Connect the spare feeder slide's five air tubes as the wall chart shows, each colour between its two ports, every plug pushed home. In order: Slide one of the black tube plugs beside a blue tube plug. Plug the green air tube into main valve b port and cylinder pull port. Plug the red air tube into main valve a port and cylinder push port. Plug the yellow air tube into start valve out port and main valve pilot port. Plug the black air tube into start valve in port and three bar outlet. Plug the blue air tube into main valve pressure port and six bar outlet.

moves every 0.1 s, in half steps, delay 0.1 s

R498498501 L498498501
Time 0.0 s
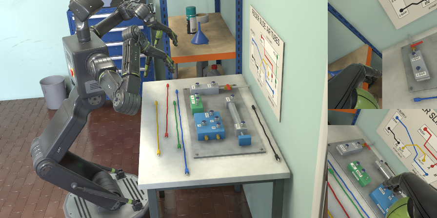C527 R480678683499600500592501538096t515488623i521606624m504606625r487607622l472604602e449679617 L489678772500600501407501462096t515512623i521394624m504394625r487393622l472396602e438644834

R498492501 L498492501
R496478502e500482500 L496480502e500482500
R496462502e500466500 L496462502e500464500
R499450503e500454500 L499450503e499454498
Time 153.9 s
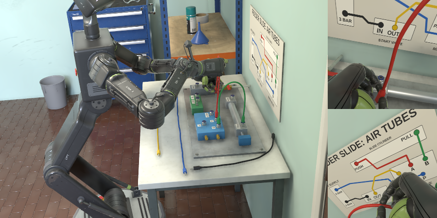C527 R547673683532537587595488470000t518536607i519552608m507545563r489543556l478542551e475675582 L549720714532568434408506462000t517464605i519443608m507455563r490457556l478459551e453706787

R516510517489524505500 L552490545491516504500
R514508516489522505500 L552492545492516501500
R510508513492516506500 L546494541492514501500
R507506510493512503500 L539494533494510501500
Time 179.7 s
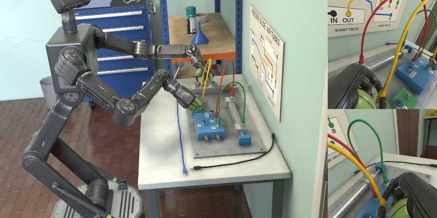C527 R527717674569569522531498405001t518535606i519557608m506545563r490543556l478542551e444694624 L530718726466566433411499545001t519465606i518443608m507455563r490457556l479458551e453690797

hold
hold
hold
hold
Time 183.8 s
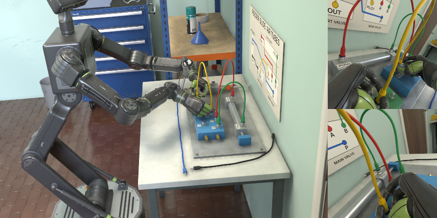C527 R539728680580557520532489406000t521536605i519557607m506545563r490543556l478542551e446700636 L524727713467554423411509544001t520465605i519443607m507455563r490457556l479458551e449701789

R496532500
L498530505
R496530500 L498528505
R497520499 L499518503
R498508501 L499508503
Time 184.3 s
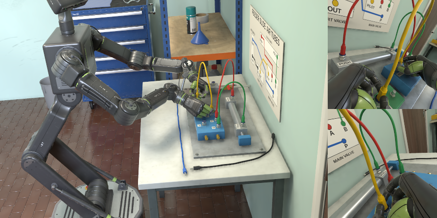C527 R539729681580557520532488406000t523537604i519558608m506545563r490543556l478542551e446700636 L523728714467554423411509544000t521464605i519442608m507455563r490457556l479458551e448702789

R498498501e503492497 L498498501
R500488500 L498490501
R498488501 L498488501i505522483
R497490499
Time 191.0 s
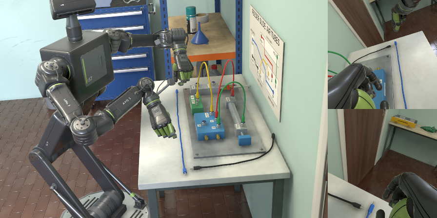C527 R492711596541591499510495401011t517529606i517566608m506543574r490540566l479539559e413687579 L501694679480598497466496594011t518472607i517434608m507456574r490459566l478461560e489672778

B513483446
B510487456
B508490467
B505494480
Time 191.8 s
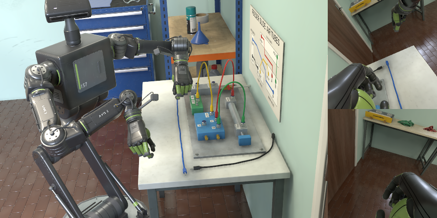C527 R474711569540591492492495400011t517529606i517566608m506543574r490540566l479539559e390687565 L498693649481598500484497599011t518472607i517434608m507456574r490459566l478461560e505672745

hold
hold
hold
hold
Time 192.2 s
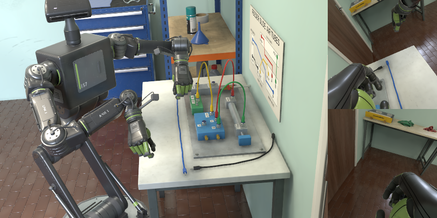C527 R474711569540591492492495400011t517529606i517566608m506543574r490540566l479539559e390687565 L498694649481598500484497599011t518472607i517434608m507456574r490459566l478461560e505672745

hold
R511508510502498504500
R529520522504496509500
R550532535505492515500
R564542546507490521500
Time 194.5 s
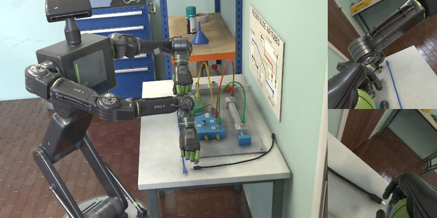C527 R512738596499600509510509401011t517529606i517566608m506543574r490540566l479539559e433678604 L498694649481598500484497599011t518472607i517434608m507456574r490459566l478461560e505672745

R498510490
R503522481500498500500
R505526481
R504522483
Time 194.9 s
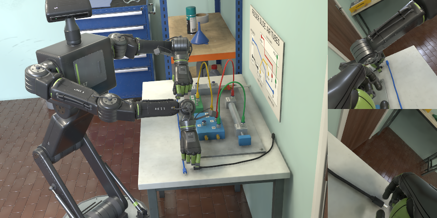C527 R513741593499600509511509401011t517529606i517566608m506543574r490540566l479539559e434679605 L498694649481598500484497599011t518472607i517434608m507456574r490459566l478461560e505672745

R500518491
R496514495
R496514500
R496514500
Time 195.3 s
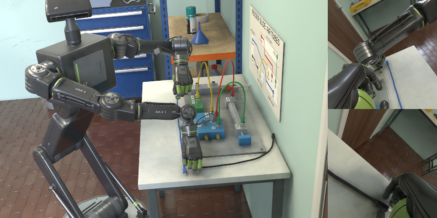C527 R513745591499600509511509401011t517529606i517566608m506543574r490540566l479539559e435679609 L498694649481598500484497599011t518472607i517434608m507456574r490459566l478461560e505672745

hold
hold
hold
Rt500505500i500496501
hold
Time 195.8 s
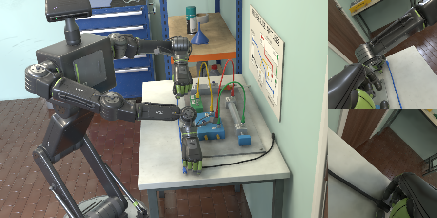C527 R513747591499600508511508401011t517529606i518565607m506543574r490540566l479539559e435680611 L498693649481598500484497599011t518472607i517434608m507456574r490459566l478461560e505672744

R495502502i500496501
Ri500496501
Rt500501500i500496501
Rt500498499i500499500
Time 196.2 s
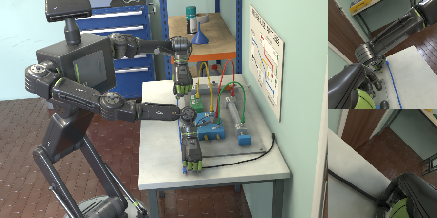C527 R514747591499600508511508401004t517533607i518561607m506543574r490540566l479539559e435680611 L498694649481598500484497599011t518472607i517434608m507456574r490459566l478461560e505672744

Rt500501498i500498499m500500499r500500499l500500499
Rt501504497i501496497m500500497r500500497l500500497
Rt501505498i501495498
Rt501505498i501494498m500500497r500500497l501501497
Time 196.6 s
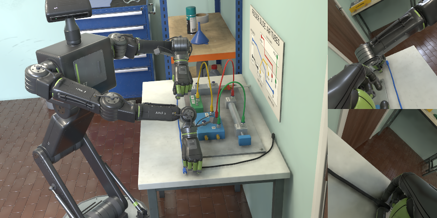C527 R513747591499600508511508401003t517533605i518559606m507543573r490540565l479540558e435680611 L498694649481598500484497599011t518472607i517434608m507456574r490459566l478461560e505672745

Ri501495499m500500497r500500497
Rt501506498i501495499m500500497l501501498
Rt500506498m500500497r500500497l500500498
Rm500500497l500500498
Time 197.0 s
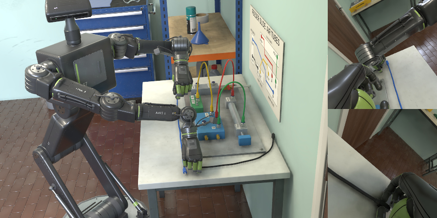C527 R513747591499600508511508401002t518534605i519558606m507544569r490540561l479541555e435680611 L498693649481598500484497599011t518472607i517434608m507456574r490459566l478461560e505672745

Rm500500497r500501497l500500498
hold
R496496502m500501497r500501498l500501498
R496486502
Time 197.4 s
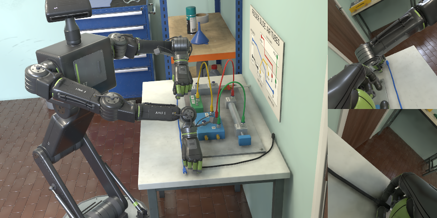C527 R513747591499600508511508401002t518534605i519558607m507544565r490541558l479541552e435680611 L498693649481598500484497599011t518472607i517434608m507456574r490459566l478461560e505672745

R496478502i501493498r500501499
R495474498
R495480498
R496488500t501507497i501493496r499502499
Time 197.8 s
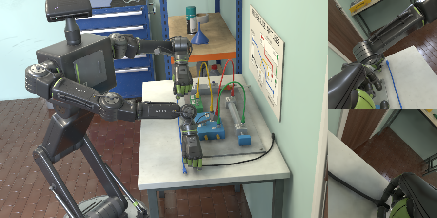C527 R513744591499600508511508401002t517534606i519558608m507545563r490542556l478542551e434679608 L498694649481598500484497599011t518472607i517434608m507456574r490459566l478461560e505672745

hold
hold
hold
R477496497500498500500
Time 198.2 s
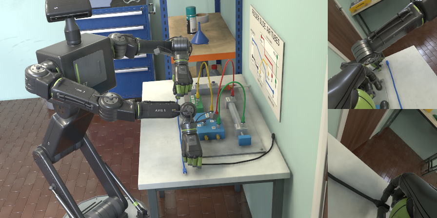C527 R513743591499600509511509401002t517534606i519558608m507545563r490543556l478542551e434679608 L498693649481598500484497599011t518472607i517434608m507456574r490459566l478461560e505672745

R454494494500496500500
R434494489499494498500e447520409
R424494490500494500500e440514413
R419494490500494500500
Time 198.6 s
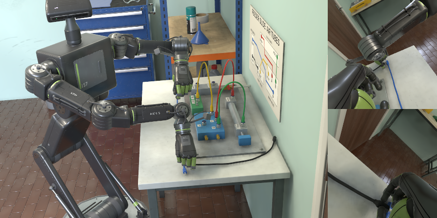C527 R505742591499600508514508401002t517534606i519558608m507545563r490543556l478542551e427682594 L498694649481598500484497599011t518472607i517434608m507456574r490459566l478461560e505672744

R420496491500492500500
R420496491501492502500
R420496491503494501500
R419496490502494499500
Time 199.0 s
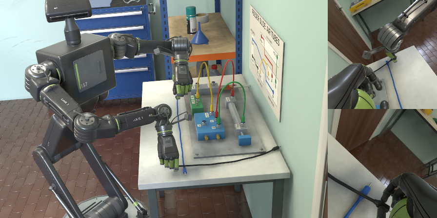C527 R488742589499600508519508402002t518534606i519558608m507545563r490543556l478542551e413685579 L498693649481598500484497599011t518472607i517434608m507456574r490459566l478461560e505672745

R419498490500492500500
R422496491501492502500e440496458
R422496491501494502500
R422496491500494500500
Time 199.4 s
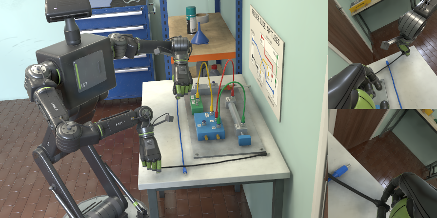C527 R471741587498600509524509403002t518534606i519558608m507545563r490543556l478542551e399686569 L498693649481598500484497599011t518472607i517434608m507456574r490459566l478461560e505672745

R420498491500494500500
R422496491501492502500
R422496491499492503500
R422498491498494501500e431486476
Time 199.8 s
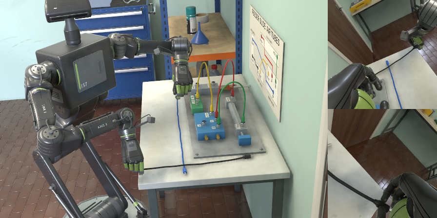C527 R454741586498600509529509405002t518534606i519558608m507545563r490543556l478542551e384686563 L498693649481598500484497599011t518472607i517434608m507456574r490459566l478461560e505672745

R422498491500494500500
R424496490500494500500
R426496491500494500500
R439498494501494502500
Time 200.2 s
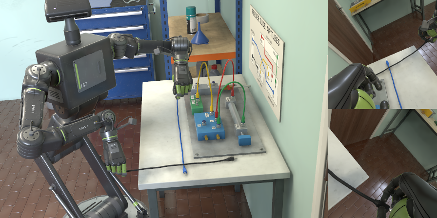C527 R437740584498600508534508406002t518534606i519558608m507545563r490543556l478542551e368683559 L498693649481598500484497599011t518472607i517434608m507456574r490459566l478461560e505672745

R450498496501496502500
R472498497500498500500
hold
hold
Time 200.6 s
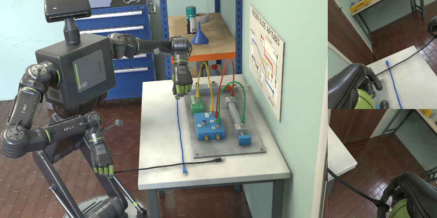C527 R427740583497600508536509407002t518534606i519558608m507545563r490543556l478542551e357681558 L498693649481598500484497599011t518472607i517434608m507456574r490459566l478461560e505672745

Rt502506498
hold
hold
hold
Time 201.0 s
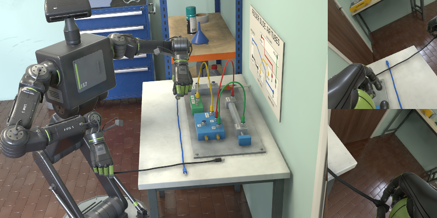C527 R427740583497600508536509407002t519534607i519557608m507545563r490543556l478542551e357681558 L498693649481598500484497599011t518472607i517434608m507456574r490459566l478461560e505672745

hold
hold
R502498490500496500500 L505510487501498497500
R504498479500494500500 L513524470
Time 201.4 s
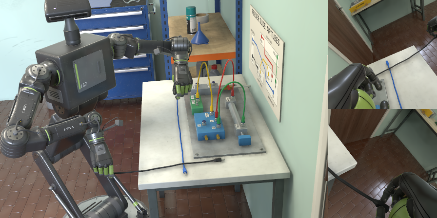C527 R427740583497600508537509407002t519534607i519557608m507545563r490543556l478542551e357681558 L498694649481598500483497599011t518472607i517434608m507456574r490459566l478461560e505672745

R506498465500492500500 L519538453503496497500
R508496457500490500500 L525548441504494494500
R508496453499488498500 L528554433503492492500
R508496453499488498500 L529556433503492492500
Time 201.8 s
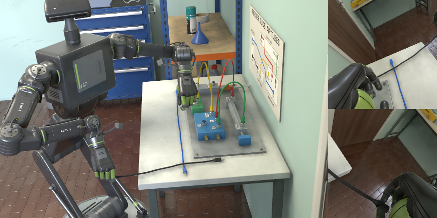C527 R429740575496600508543509410002t519534607i519557608m507545563r490543556l478542551e354678557 L503703638484599502480495598011t518472607i517434608m507456574r490459566l478461560e507677735

R506496454500488500500e483476496 L531558432503492492500
R509496455500488500500 L531558430503492492500
R506496454500490500500 L531558430503492492500
R500496454499490498500 L531558430503494492500
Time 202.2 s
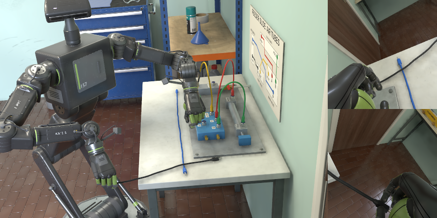C527 R431740564495600508551509414002t519534607i519557608m507545563r490543556l478542551e349673557 L510716622489599504474493596011t518472607i517434608m507456574r490459566l478461560e507682720

R489496459499492498500 L531558432503494492500
R479496468500494500500 L532556434502492490500
R473496473500496500500t500506497 L528550440502492490500
R469498479 L525542448501494493500
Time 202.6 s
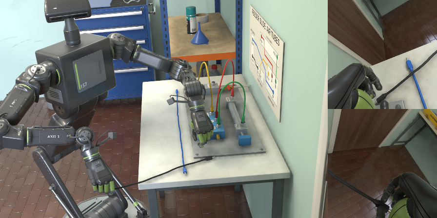C527 R428740555495600508556509417002t519534607i519557608m507545563r490543556l478542551e344671557 L517729607494600507469491595011t518472607i517434608m507456574r490459566l478461560e504687705

R471498484 L521534458500496496500
R477496488498498501500 L515524469500496496500
R489496494 L508512483
hold
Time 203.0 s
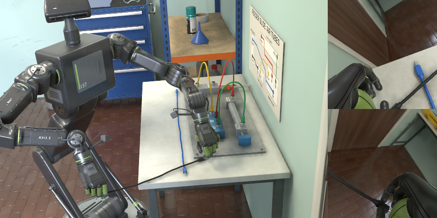C527 R423740552495600507557509418002t519534607i519557608m507545563r490543556l478542551e337668559 L521736598496600509466491593011t518472607i517434608m507456574r490459566l479461560e501688693

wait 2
R499498503
hold
R499498503 L502498504
R500498504
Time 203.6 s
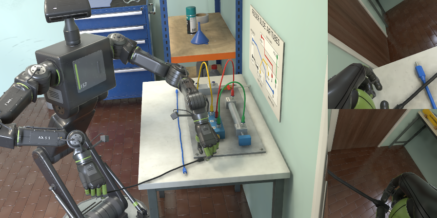C527 R423740552495600507557509418002t519534607i519557608m507545563r490543556l478542551e337668559 L521736598497600508465491593011t518472607i517434608m507456574r490459566l478461560e500688692

hold
hold
hold
R501496502499508498500 L495498504
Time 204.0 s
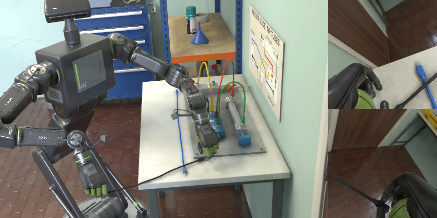C527 R423740552495600507557509418002t519534607i519557608m507545563r490543556l478542551e337668559 L521736598497600508465491593011t518472607i517434608m507456574r490459566l479461560e500688692

R500494500499516498500 L492498506500502500500
R498492501500524500500 L487498506
R499492503500532500500 L485496506500504500500
R499492503500534500500 L483498505
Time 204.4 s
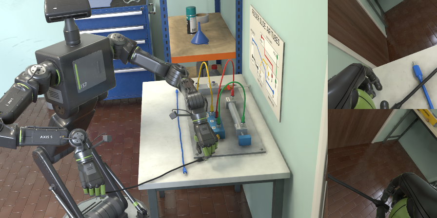C527 R422739551496600508545508411002t519534607i519557608m507545563r490543556l478542551e338669558 L519736599497600508466491594011t518472607i517434608m507456574r490459566l479461560e500688693

R498490501500532500500 L481498506500504500500e503498507
R498492501500528500500 L481498506500504500500
R496494500500524500500e515498495 L483496505500504500500
R487496499500518500500 L483498505500504500500
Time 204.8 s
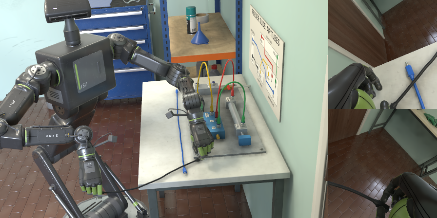C527 R422738551498600508523509403002t519534607i519557608m507545563r490543556l478542551e343671558 L516736600497600508469491595011t518472607i517434608m507456574r490459566l478461560e501688695

R478496499500510500500 L485498506
R471500498500506500500 L487498506500502500500
R472500497500504500500 L489498505
R482498499500502500500 L493498503
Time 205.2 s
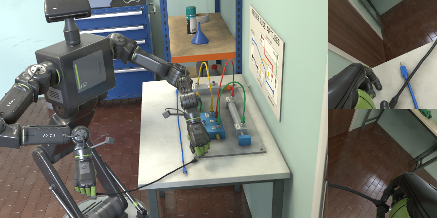C527 R417738550499600509515509402002t519534607i519557608m507545563r490543556l478542551e340670558 L513736600498600509471491595011t518472607i517434608m507456574r490459566l479461560e501689696

hold
hold
hold
hold
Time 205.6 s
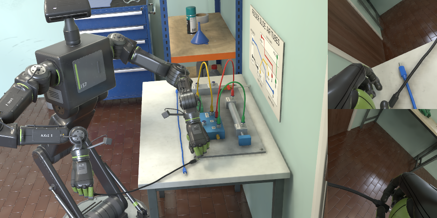C527 R416738550499600509515509402002t519534607i519557608m507545563r490543556l478542551e338669558 L512736600498600509471491595011t518472607i517434608m507456574r490459566l479461560e501689696

hold
L497502503498494501500
L497506503498484501500
L498512505500476500500
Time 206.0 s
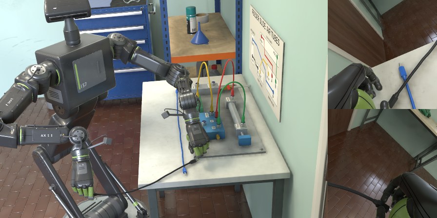C527 R416738550499600509515509402002t519534607i519557608m507545563r490543556l478542551e339669558 L512737600497600508468491594011t518472607i517434608m507456574r490459566l478461560e501689696

Rt499506497i501493495 L497516503500470500500
L498518505500468500500
L496516506500468500500
L498512505499474498500
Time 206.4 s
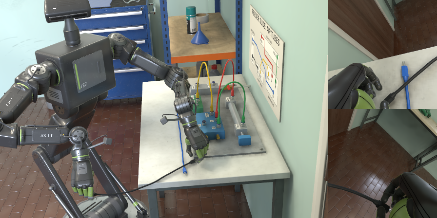C527 R416738550499600509515509402002t518534607i518557607m507545563r490543556l478542551e339669558 L512741601495600507448491585011t518472607i517434608m507456574r490459566l478461560e499692696

L497510503499480498500
L497512503500488500500
L499514503500494500500
L499518503
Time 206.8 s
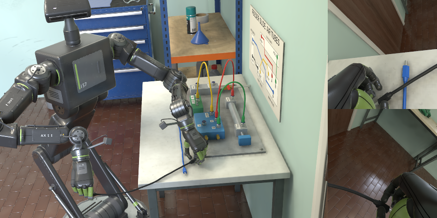C527 R416738550499600509515509402002t518534607i518557607m507545563r490543556l478542551e339669558 L511744601494600506437492577011t518472607i517434608m507456574r490459566l478461560e497695695

L499516503
L499510503
hold
hold
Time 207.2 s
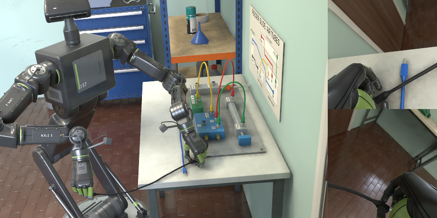C527 R416738550499600509515509402002t518534607i519557607m507545563r490543556l478542551e339669558 L511746601495600506437492577010t518472607i518435607m507456574r490459566l478461560e497696695

Lt500495500i501504501
hold
Li500504501
Lt500498500i500504501
